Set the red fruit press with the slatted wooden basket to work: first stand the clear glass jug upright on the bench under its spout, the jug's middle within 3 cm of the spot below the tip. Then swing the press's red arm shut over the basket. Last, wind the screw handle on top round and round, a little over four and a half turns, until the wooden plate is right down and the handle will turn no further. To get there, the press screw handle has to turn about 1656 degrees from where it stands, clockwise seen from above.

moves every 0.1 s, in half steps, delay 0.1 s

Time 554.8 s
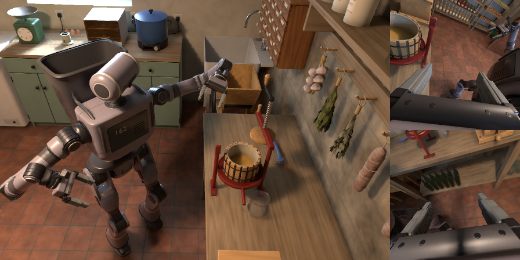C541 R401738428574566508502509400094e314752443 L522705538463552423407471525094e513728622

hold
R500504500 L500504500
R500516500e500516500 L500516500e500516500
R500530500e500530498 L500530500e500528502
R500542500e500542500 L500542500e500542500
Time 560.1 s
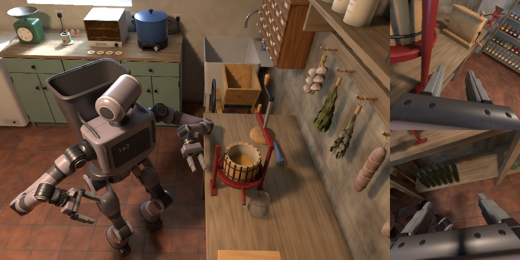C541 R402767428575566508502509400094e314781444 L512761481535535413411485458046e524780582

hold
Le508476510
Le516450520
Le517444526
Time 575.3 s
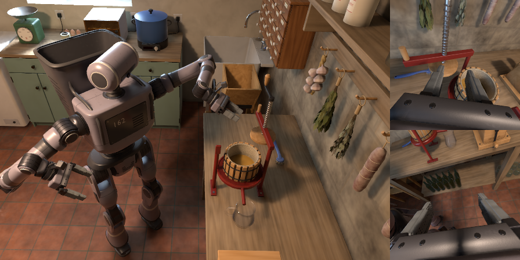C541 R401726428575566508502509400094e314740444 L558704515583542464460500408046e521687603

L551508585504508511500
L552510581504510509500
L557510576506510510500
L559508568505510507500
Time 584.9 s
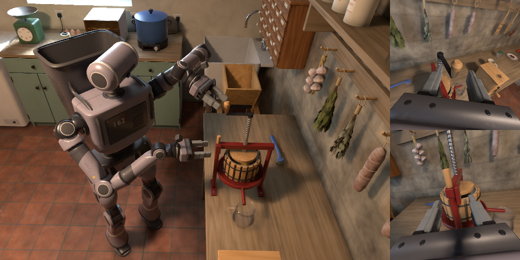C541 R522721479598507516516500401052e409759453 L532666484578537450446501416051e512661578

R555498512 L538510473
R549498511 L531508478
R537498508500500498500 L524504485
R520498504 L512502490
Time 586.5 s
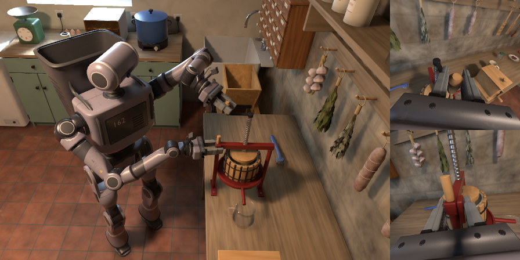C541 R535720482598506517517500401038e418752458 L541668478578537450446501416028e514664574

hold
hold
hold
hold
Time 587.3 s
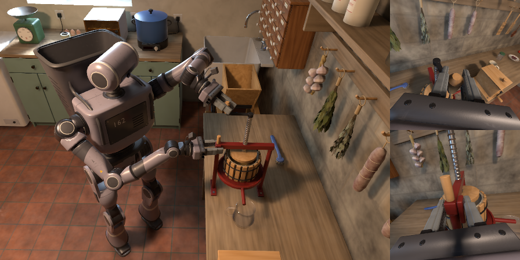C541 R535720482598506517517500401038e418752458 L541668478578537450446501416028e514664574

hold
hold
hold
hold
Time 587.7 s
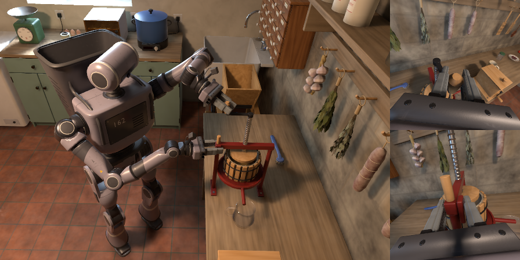C541 R535720482598506517517500401038e418752458 L541668478578537450446501416028e514664574

hold
hold
hold
hold
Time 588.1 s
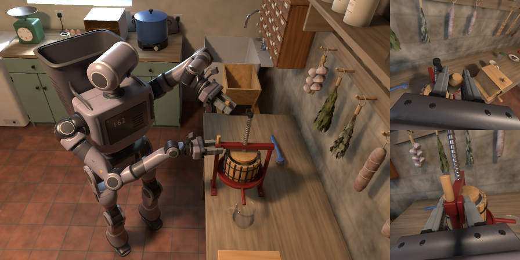C541 R535720482598506517517500401038e418752458 L541668478578537450446501416028e514664574

hold
hold
hold
hold
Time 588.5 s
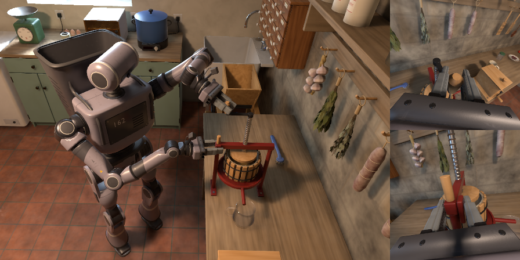C541 R535720482598506517517500401038e418752458 L541668478578537450446501416028e514664574

hold
hold
hold
hold
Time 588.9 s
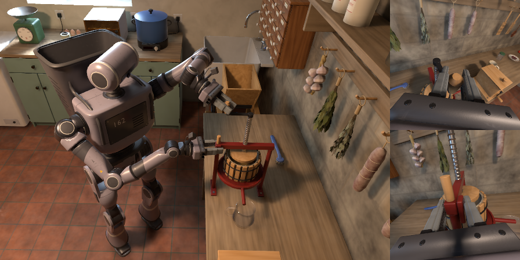C541 R535720482598506517517500401038e418752458 L541668478578537450446501416028e514664574

hold
hold
hold
hold
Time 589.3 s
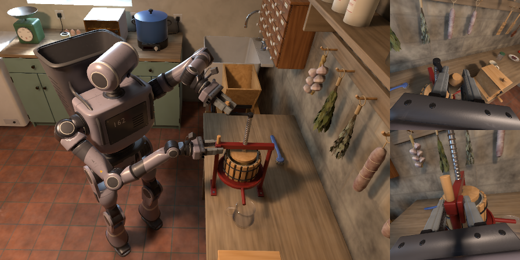C541 R535720482598506517517500401038e418752458 L541668478578537450446501416028e514664574

hold
hold
hold
hold
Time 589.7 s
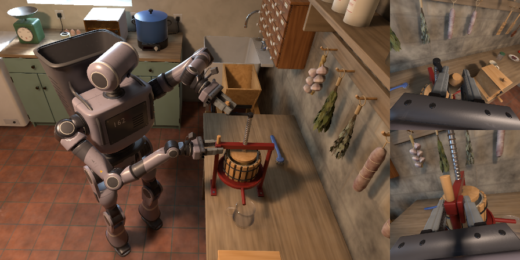C541 R535720482598506517517500401038e418752458 L541668478578537450446501416028e514664574

hold
hold
hold
hold
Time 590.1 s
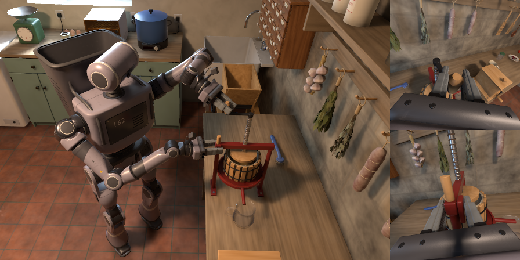C541 R535720482598506517517500401038e418752458 L541668478578537450446501416028e514664574

hold
hold
hold
hold
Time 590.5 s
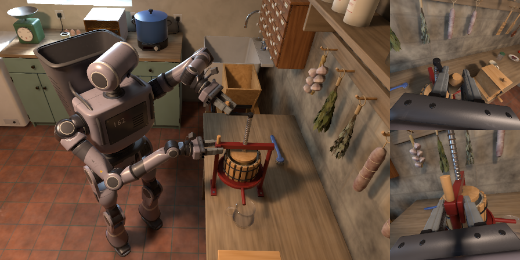C541 R535720482598506517517500401038e418752458 L541668478578537450446501416028e514664574

L500500502
L500502520
L501502543
R500500498 L511502564e505514560
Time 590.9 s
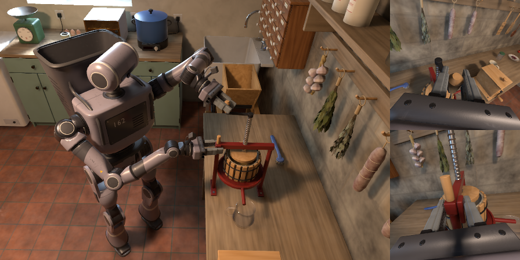C541 R535720482598506517517500401038e419752458 L541669481578537450446501416028e515664576

L527502575e507522573
L552504581e511536574
L578504576e512544568
R500500498500500500500 L601504552
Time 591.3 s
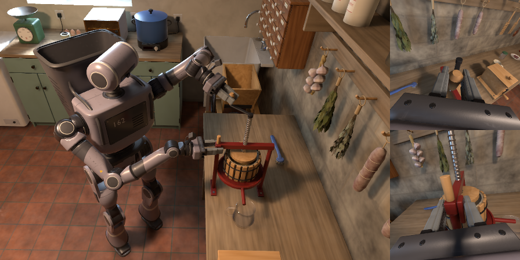C541 R535720482598506516516500401038e419752458 L548669497578537449445501417028e516670591

L608504531500496500504
L611504506500498500504
L608504482
L601504458e509492447
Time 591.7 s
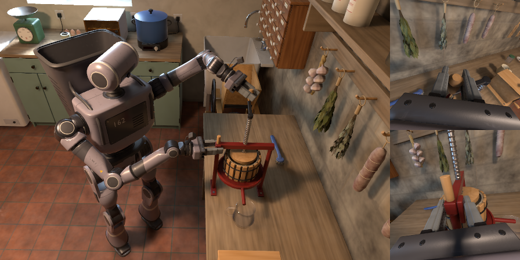C541 R535720482598506516516500401038e418752458 L571670502577537449445500417029e519677596

L591504440e508484426
L576504424500498500504e507486409
L564504411500498500490e502490394
L544504401500498498504
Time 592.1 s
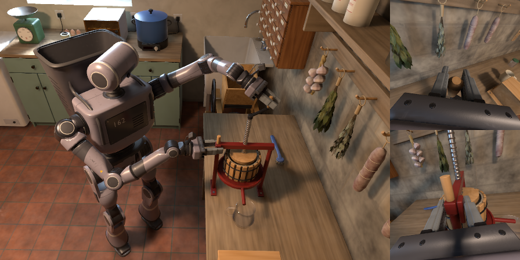C541 R535720482599506516516500401038e419752458 L590671488578538449445500416028e521675581

L526504397500498498504
L502504396500498498504
L479504399500498498500
L452504410
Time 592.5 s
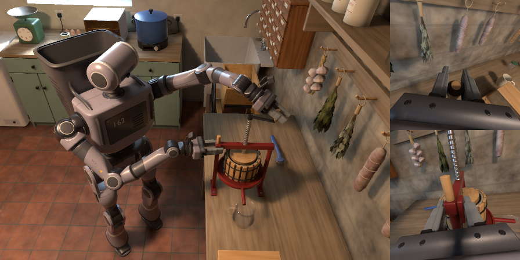C541 R535720482599506516516500401038e419752458 L592671466578538450446500416029e518675555

L427506419
L408506441
L397504467500500502500
L392502497
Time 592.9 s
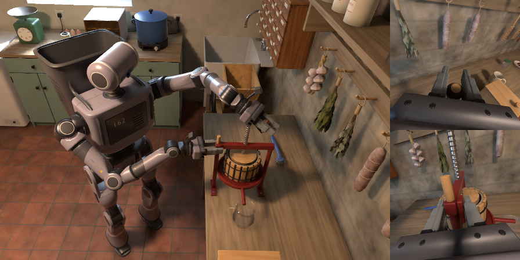C541 R535720482598506516516500401038e419752458 L576672451578537450446501416029e512673544

L393502520e495460544
L401502542502498502500
L407502560
L422502575
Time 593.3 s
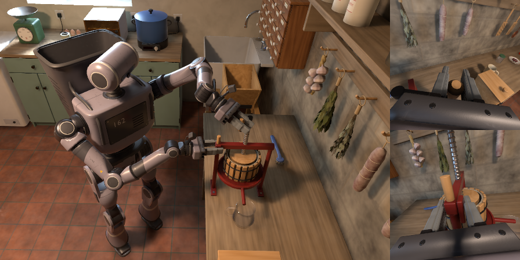C541 R535720482598506516516500401038e419752458 L553673457578538450446500416028e511666553

L436500587
L455500597e506492587
L470500600502500502504e506500593
L494500605502500502504e510516596
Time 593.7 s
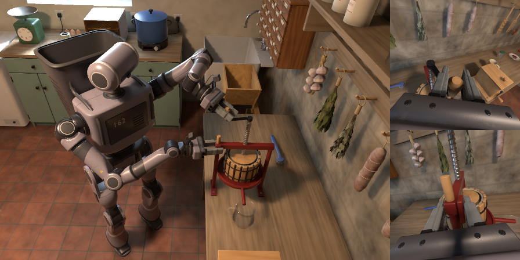C541 R535720482598506516516500401038e418753458 L542674477578538450446500416029e513663571

L517500602e512532597
L546500592502500500504e512542586
L571500579e512546570
L593500555e510542547
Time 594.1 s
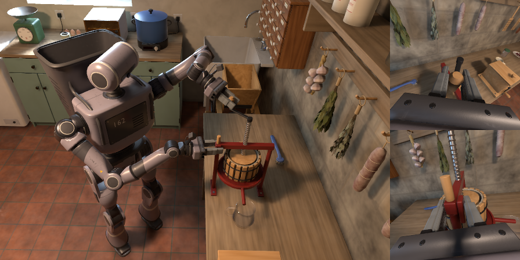C541 R535720482598506516516500401038e418752458 L549675497577540450445501416028e516670591

L606502531e509532522
L611502506500496502504
L608504482500498502490
L599504458500500500504
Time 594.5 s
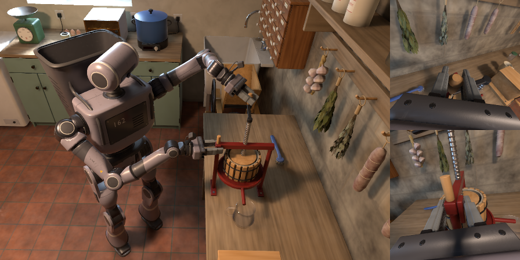C541 R535720482598506516516500401038e418752458 L571675502577541450446500416029e519677597

L591504440502498500490
L576504422502498500494e506482405
L563504409
L542504401
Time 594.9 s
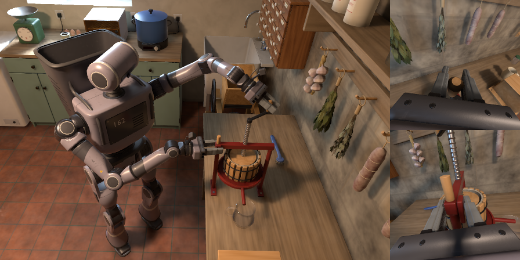C541 R535720482598506516516500401038e418752458 L590676488576541451446500416028e521675581

L524504397
L498504393500500500504
L479504399
L450504409
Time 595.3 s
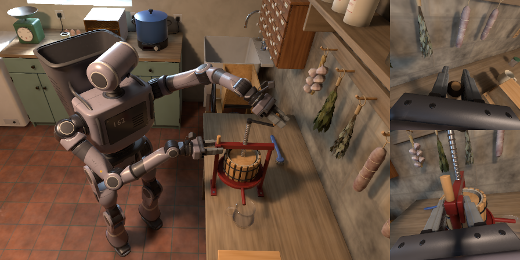C541 R535720482598506516516500401038e419752458 L592676466576542451446500416029e518675555

L427504421500498500500
L408506443
L397504467e482468506
L393504495e488460528
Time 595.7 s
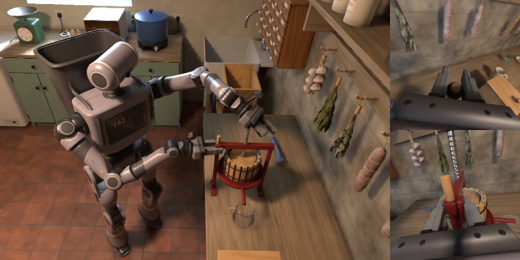C541 R535720482598506516516500401038e419752458 L575677451576542451446500416029e513673544

L394504518
L401504542502498502500
L409504560
L422502575502500502500
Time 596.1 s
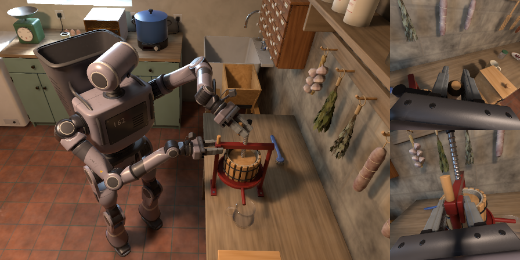C541 R535720482598506516516500401038e418752458 L553678457576542451446500416028e511666553

L434502586e503480582
L453502596e503488589
L470502602e508504596
L494502603e510518598
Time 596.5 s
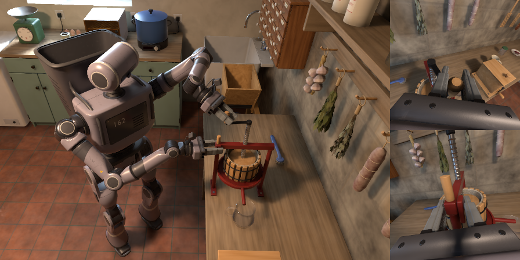C541 R535720482598506516516500401038e418752458 L542679477576543451446500416029e513662571

L517502602
L546502592502500502500
L571502579
L594502557
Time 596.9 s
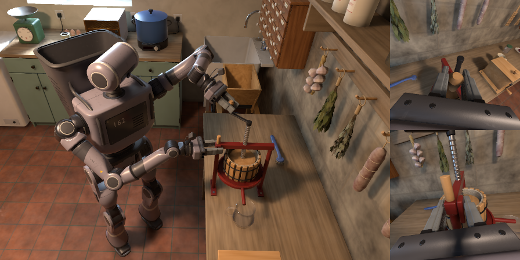C541 R535720482598506517517500401038e418752458 L549680497575544451445500416028e516669592

R500500498 L605502533e508528522
L611502506e508508491
L609502480502498500500
L599504456
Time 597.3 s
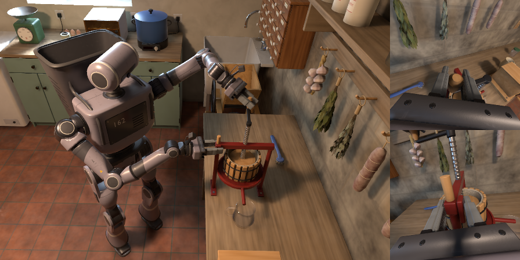C541 R535720482598506516516500401038e418752458 L571681502575545451445500416029e518676598

L589504437500498500490
L574504422500500500494
L562504413
L544504419
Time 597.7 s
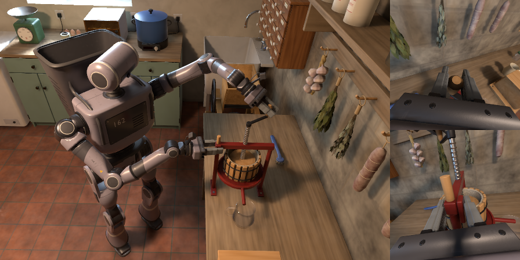C541 R535720482598506516516500401038e418752458 L590681488575546451446500416028e521675581

L528502438500498500500
L519502467500498500504
hold
L512502503
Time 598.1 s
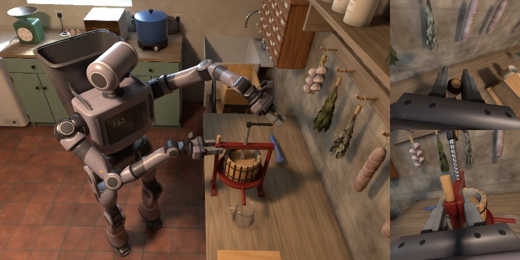C541 R535720482598506516516500401038e419752458 L593681476575546452446500416029e520675565

hold
hold
hold
hold
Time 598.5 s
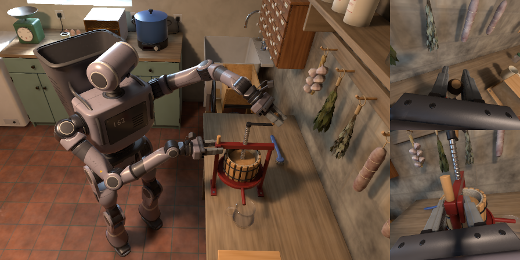C541 R535720482598506516516500401038e419752458 L593681476575546452446500416028e520675564

hold
hold
hold
hold
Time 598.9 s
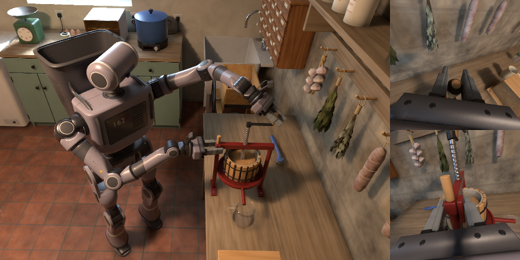C541 R535720482598506516516500401038e419752458 L593681476575546452446500416028e520675564

hold
hold
hold
hold
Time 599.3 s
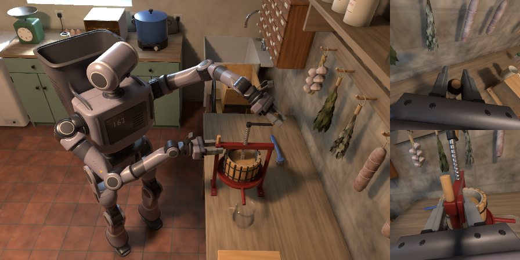C541 R535720482598506516516500401038e419752458 L593681476575546452446500416028e520675564

hold
hold
hold
hold
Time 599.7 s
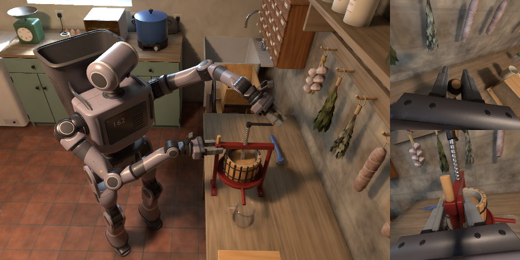C541 R535720482598506516516500401038e419752458 L593681476575546452446500416028e520675564

hold
hold
hold
hold
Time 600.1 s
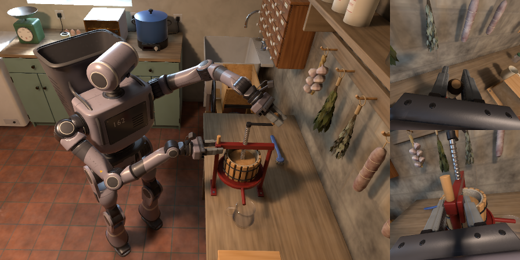C541 R535720482598506516516500401038e419752458 L593681476575546452446500416028e520675564

hold
hold
hold
hold
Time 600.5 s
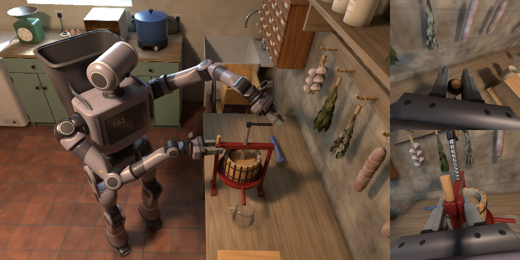C541 R535720482598506516516500401038e419752458 L593681476575546452446500416028e520675564

hold
hold
hold
hold
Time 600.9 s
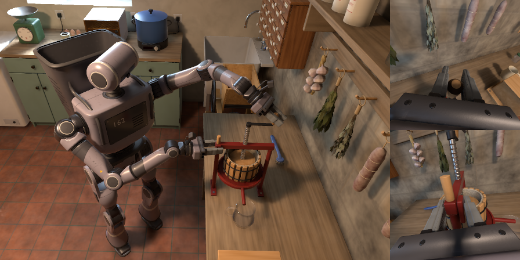C541 R535720482598506516516500401038e419752458 L593681476575546452446500416028e520675564

hold
hold
L509502475
L505504446
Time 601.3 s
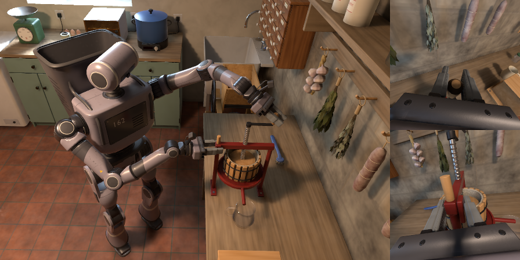C541 R535720482598506516516500401038e419752458 L593681476575546452446500416029e520675564

L489504420
L466506411500500500504
L439506413e465490433
L415506429502500500504
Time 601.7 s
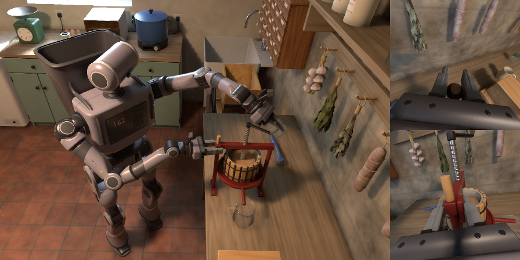C541 R535720482598506516516500401038e418752458 L589682459575546452446500416029e516676549

L401504454502500500504
L394504477
L391504503500498502500
L396504525
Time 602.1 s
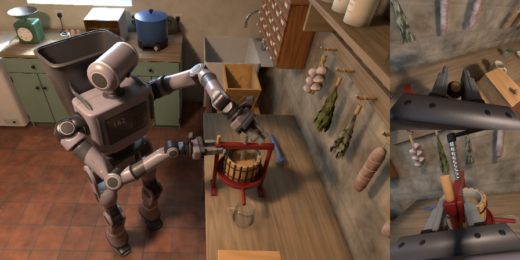C541 R535720482598506516516500401038e418752458 L567683451575546452446501416029e511670546

L406502547502498502504
L413502563
L428502579502500502490e500472578
L440502589e500478584
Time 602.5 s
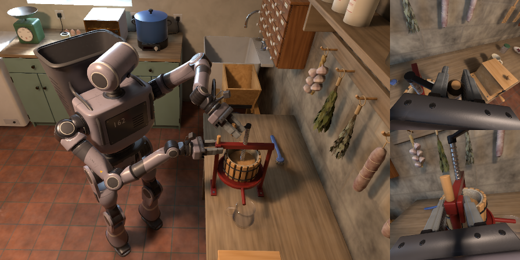C541 R535720482598506517517500401038e418752458 L548684462574547452446500416029e511663558

L459502597e505492591
L476502601502500502504e508506596
L500502602e510522598
L522502599e510534594
